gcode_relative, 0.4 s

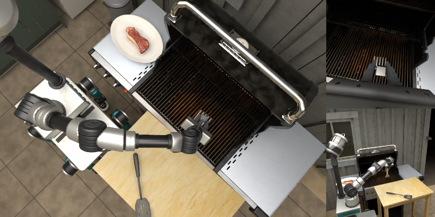R 582 501 148, -4 55 -84, 100 8 0, 36. Camera 554 247 1248, -13 15 -98, 72 70 1

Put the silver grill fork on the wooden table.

G91 G1 X44.2 Y-61.7 Z12.6 A0.0 B-0.1 C-15.7 S0.0
